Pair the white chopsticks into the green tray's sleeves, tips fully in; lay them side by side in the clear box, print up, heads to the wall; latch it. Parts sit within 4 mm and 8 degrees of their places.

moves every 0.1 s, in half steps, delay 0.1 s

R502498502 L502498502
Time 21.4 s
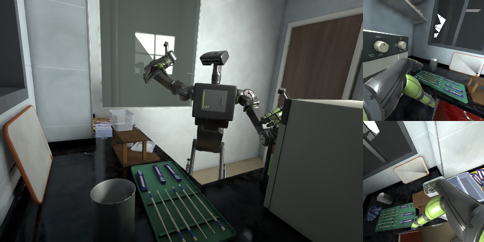C514 R466499507519557420403522492096t515488623i521606624m504606625r487607622l472604602e444489609 L587537431417556501526538589096t515512623i521394624m504394625r487393622l472396602e636576502

R502492502 L502492502
R502478502e500482500 L500480500e500482500
R500462500e500464500 L500464500e500464500
R500452500e500454500 L502450502e500454498
R502450502e502454500 L502448502e500454496
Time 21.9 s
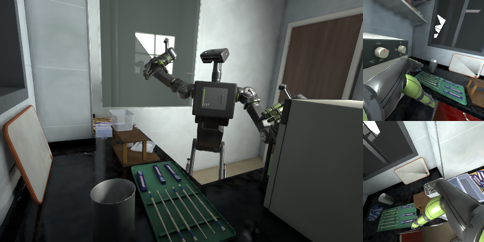C514 R466493507519557420403522492096t515488623i521606624m504606625r487607622l472604602e444485609 L587531431417556501527538589096t515512623i521394624m504394625r487393622l472396602e636572502

R502454502e502458500 L502454502e500456498
R502462502e498462500 L502464502e500462502
R502478502e496474498 L500478502e499474506
hold
hold
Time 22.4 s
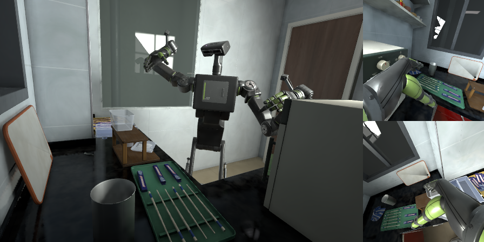C514 R466484506519557420403522493096t515488623i521606624m504606625r487607622l472604602e444474609 L587522431417556501527538589096t515512623i521394624m504394625r487393622l472396602e636561502

hold
L502496502
hold
Lm500501500
Li498500500m500515500r500508501l500501501
Li496500500m500547485r500538496l502520507
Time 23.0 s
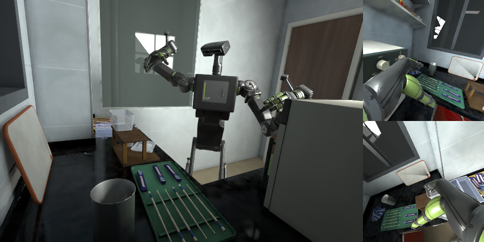C514 R466484507519557420403522492096t515488623i521606624m504606625r487607622l472604602e444474609 L587522431417556501527538589096t515512623i521394624m504395625r487393622l472396602e636561502

Li495500500m501555465r502563471l505552498
Lm502543453r502554450l507563471
Li498500500m502518464r502528451l505542452
Lr501505472
Lm501501494l500500482
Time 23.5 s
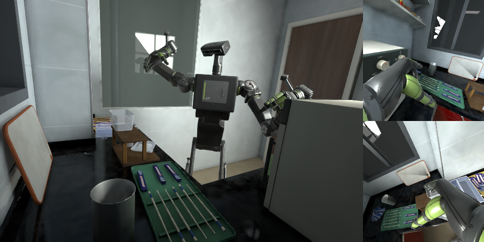C514 R466484507519557420403522492096t515488623i521606624m504606625r487607622l472604602e444474609 L587522431417556501526538589071t515512623i516396624m506456578r489460572l479462570e636561502

Lr500499497
Rm500499500 Lr500500499l501500498
Ri498500500m500485500r500492501l500499501 Lr500500499
Ri496500500m500453485r500462496l502480507
Ri495500500m501445465r502437471l505448498
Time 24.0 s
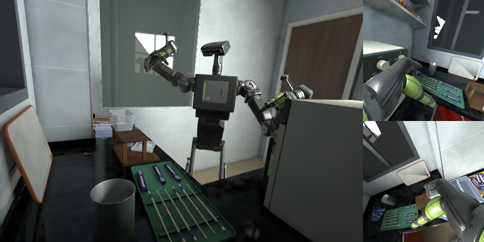C514 R466484507519557420403522492093t515488623i519606624m504587624r487594623l472600605e444474609 L587522431417556501527538589072t515512623i516395624m507456574r490460566l479461560e636561502

Rm502457453r502446450l507437471
Ri498500500m502482464r502473451l505458452
Rr501495472
Rm501499494l500500482
hold
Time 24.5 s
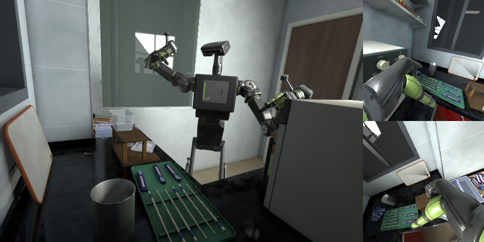C514 R466484507519557420403522492072t515488623i516605624m506544576r490540568l478539563e444474609 L587522431417556501527538589072t515512623i516395624m507456574r490460566l479461560e636561502

Rr500500499l501500498
R506500499500498498500r500500499
R512506497501494492500
R522512496503490488500e494506499
R529516493502486482500e496506498
R539518492501484476500e491510495
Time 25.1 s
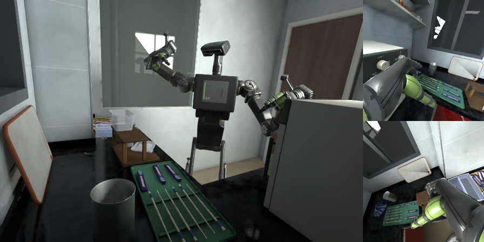C514 R469486505528557422405529487072t515488623i516605624m507544574r490540566l479539560e443475608 L587522431417556501527538589072t515512623i516395624m507456574r490460566l479461560e636561502

R547518491501480472500e489516491
R557518492502476466500e487520491
R566514493502474460500e485522490
R572506494499474452500e482526486
R576496496498472446500e480530484
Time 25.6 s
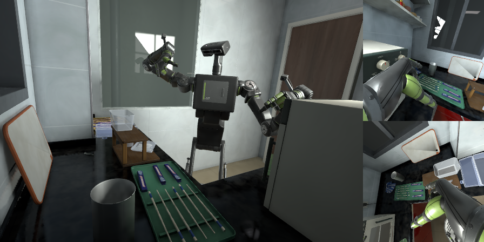C514 R486491503560543432424558470072t515488623i516606624m507544574r490540566l479539560e439480605 L587522431417556501527538589072t515512623i516395624m507456574r490460566l479461560e636561502

R578486498498472442500e482528484
R576472500497474436500e482530482
R568458501497476430500e480538478
R558442500496478424500e479540476
R544432495497484418500e481540474
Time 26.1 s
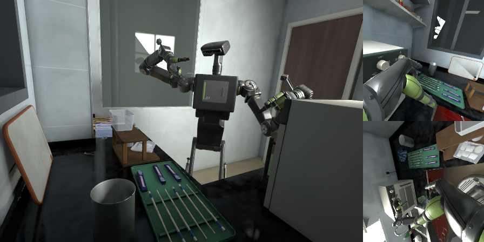C514 R505484503586502448472585456072t515488623i516606624m507544574r490540566l479539560e435486601 L587522431417556501527538589072t515512623i516395624m507456574r490460566l479461560e636561502

R523424490499490414500e481544474
R500422482503496411500e483546470
R477424472507502409500e483548470
R453438459513508410500e485548467
R434460449519512412500e489548467
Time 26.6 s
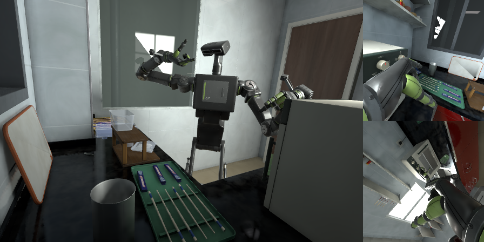C514 R506460497557434452551575458072t515488623i516606624m507544574r490540566l479539560e430500592 L587522431417556501527538589072t515512623i516395624m507456574r490460566l479461560e636561502

R421486438527518411500e489548467
R416516428537522416500
R417552422546522421500
R428584425555522428500e496548462
R445616431563520433500e498550464
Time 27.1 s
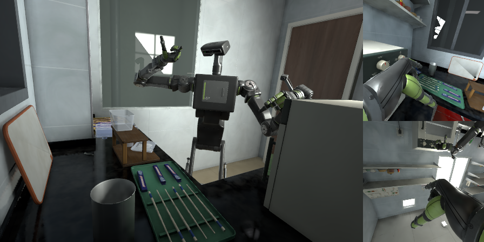C514 R483463479495432427586534462072t515488623i516606624m507544574r490540566l479539560e429510585 L587522431417556501527538589072t515512623i516395624m507456574r490460566l479461560e636561502

R468642443570516442500e500548464
R490660461575512450500e504544463
R512670481580506455500e508544461
R532666499582500459500e510544457
R545650511582496461500e513544448
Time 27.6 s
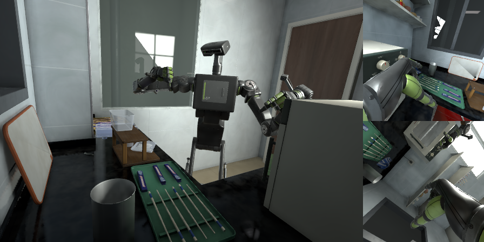C514 R475505464464503407593511464072t515488623i516606624m507544574r490540566l479539560e429523575 L587522431417556501527538589072t515512623i516395624m507456574r490460566l479461560e636561502

R554624514580494461500e517544434
R559586510576492460500
R563550503570492462500
R565520503563490471500
R567504509556486478500e535498408
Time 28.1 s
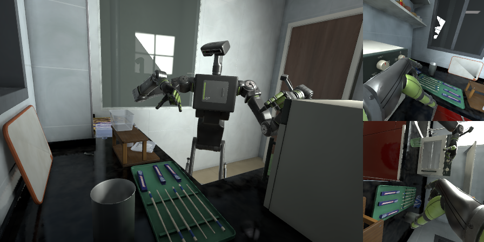C514 R492539467487579440597497476072t515488623i516606624m507544574r490540566l479539560e437534551 L587522431417556501527538589072t515512623i516395624m507456574r490460566l479461560e636561502

R566492515551484485500e535486414
R562482520547482489500e538484420
R557474524544480493500e538478426
R549472527538480498500e536474436
R539472526532480501500e534472444
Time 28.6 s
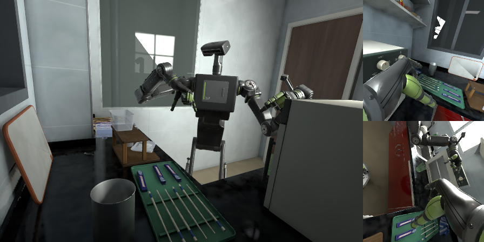C514 R510536473504598481599495491072t515488623i516606624m507544574r490540566l479539560e447529531 L587522431417556501526538589072t515512623i516395624m507456574r490460566l479461560e636561502

R533470525528482503500
R527470523523484506500
R522474520519486504500
R516480516515488505500
R511484513510492503500
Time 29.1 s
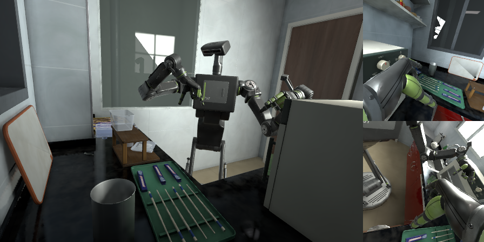C514 R517530480502600503600498505072t515488623i516606624m507544574r490540566l479539560e453523522 L587522431417556501526538589072t515512623i516395624m507456574r490460566l479461560e636561502

R507488509506494503500
hold
R500496504502500500500
hold
hold
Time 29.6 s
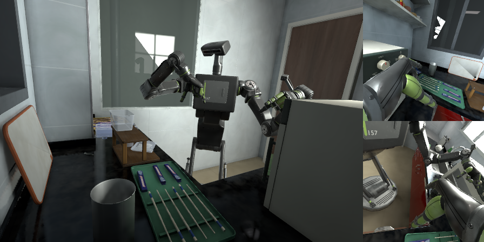C514 R519528482499600509600500509072t515488623i516606624m507544574r490540566l479539560e456521519 L587522431417556501527538589072t515512623i516395624m507456574r490460566l479461560e636561502

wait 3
R500498504
hold
hold
Rt500504501i500496501 L494508517492512479500
Rt500512501i500489501 L487518530481522458500
Rt500511501i500488501 L484520536479526450500
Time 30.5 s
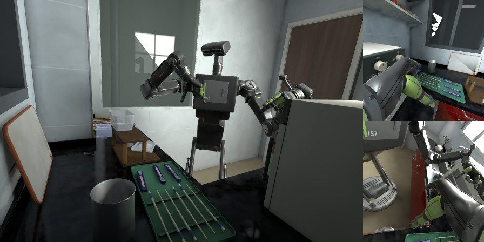C514 R519528482499600509600500509065t515492624i516600625m507544574r490540566l479539560e456521519 L586525434427569503539538584072t515512623i516395624m507456574r490460566l479461560e639559501

Rt500512499i500486495 L484520538479526450500
Rt500510494i500487488 L484520538479526450500
Rt500512487i501487483 L482522538481526450500
Rt501511484i501490487 L482522538481526450500
Rt501510488i501490494 L483522534481524454500
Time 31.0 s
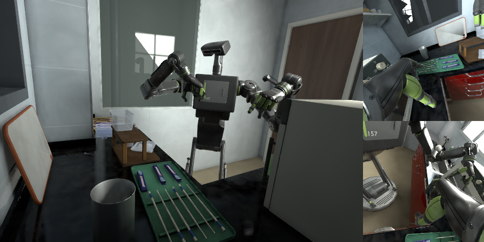C514 R519528482499600509600500509036t516511616i516579611m507544574r490540566l479539560e456521519 L583532443464593501571527566072t515512623i516394624m507456574r490460566l479461560e643552498

Rt501513494i501490499 L490512523487516471500
Ri500495500 L497502510
Rt501510499i501495500
Rt499498499i500498499
Rt500503498i501492497m500500497r500501498l500500498
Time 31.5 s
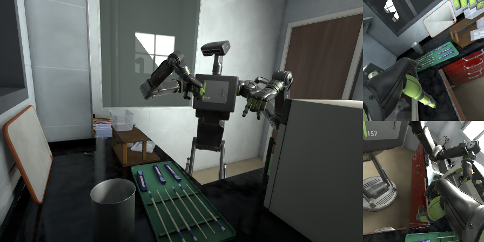C514 R519528482499600509600500509015t517526607i517568608m507544574r490540566l479539560e456521519 L582535446481598497580518557072t515512623i516394624m507456574r490460566l479461560e643549496

Rt500500499i500498500m499500500r500501500l500500499
Rt501502500m500500501 L498496504
Ri500500501r500500501l500500501
Rt500507498i501492497m500500498r500500498l500501499
Rt500502500i500501500m499500500r500499500l500500501
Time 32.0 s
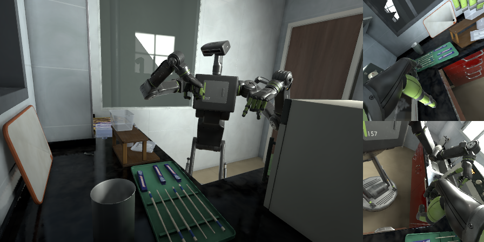C514 R519528482499600509600500509011t517528606i518563607m506544574r490541566l479539559e456521519 L582535446481598497580518557072t515512623i516394624m507456574r490460566l479461560e643549496

Ri499502501m500500501
Ri499505502m500500501r500500501
B501500497
B505500489
R498498502 B510500478
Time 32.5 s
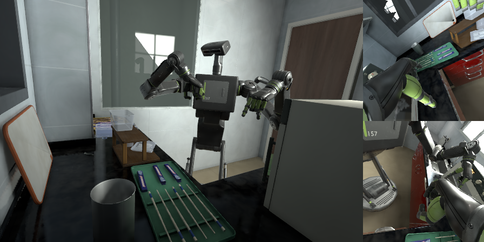C514 R518528482499600509600500509011t517529606i517566608m506544574r490540566l478539560e456521519 L581535446480598497581518556072t515512623i516395624m507456574r490460566l479461560e643549496

B515500467
B520499456
B524499447
B528499439
L498496504 B531498432
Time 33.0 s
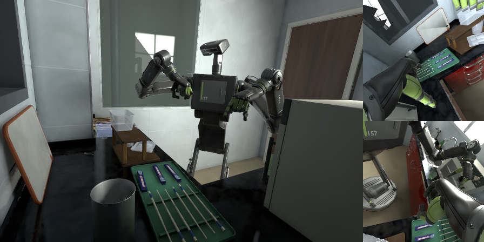C514 R498528480501600509600500490011t517528606i517566608m506544574r490540566l478539560e443521528 L553535433480598501590518541072t515512623i516394624m507456574r490460566l479461560e623549470

B533498427
B534498424
B534498424
B534497424
B533497427
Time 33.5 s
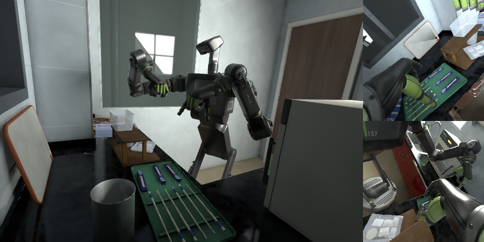C514 R467528485504600509593500462011t517528606i517566608m506544574r490540566l478539560e428521547 L507535424481598506597518514072t515512623i516394624m507456574r490460566l479461560e584549440

B531498430
B528499437
L504496504500500500500 B525499444
B521499454
B516499464
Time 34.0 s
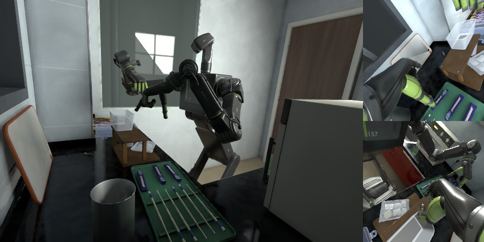C514 R444528495506600507582500442011t517528606i517566608m506544574r490540566l478539560e421521565 L469535427484598511598517491072t515512623i516394624m507456574r490460566l479461560e548549425

B511500474
B507500485
hold
hold
hold
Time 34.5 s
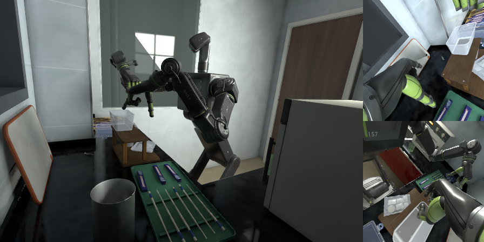C514 R439528498506600507578500438011t517528606i517566608m506544574r490540566l478539560e419521569 L460534429484598511597517486072t515512623i516394624m507456574r490460566l479461560e539549422

hold
hold
L508516499496524500500t500496501i500504501
L520534496494550501500t500488501i500511501
L523540494494558501500t500489501i500512501
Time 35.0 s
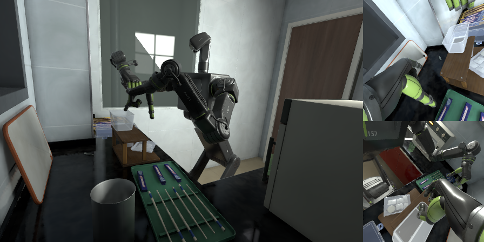C514 R439528498506600507579500438011t517528606i517566608m506544574r490540566l478539560e419521568 L462537429485598511595517473068t515510624i516397625m507456574r490460566l479461560e540549423

L523538494492558501500t500488499i500514495
L522540496492558501500t500490494i500513488e509488489
L522540498492558501500t500488487i501513483e514476482
L524538496492558503500t501489484i501510487e510474483
L522536496494558503500t501490488i501510494e508470483
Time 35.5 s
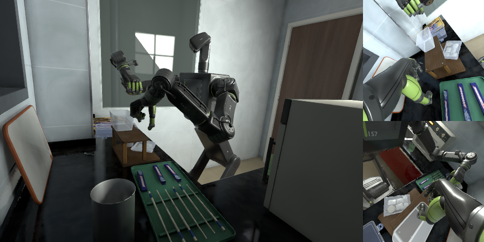C514 R440527498506600507578500438011t517528606i517566608m506544574r490540566l478539560e419521569 L468549427491599510566514426036t516489616i516421611m507456574r490460566l479461560e544547420

L522538496494556505500t501489494i500506499e506464479
L523538494494556505500t500494497i500504498m500500499r500500499l500500499e504462481
L524540496495558507500t500497499i500503500m499500500r501500500e499466486
L522538496495558507500t500498499r500500501e493464489
L522538496495558507500i500502501r500500501e489462489
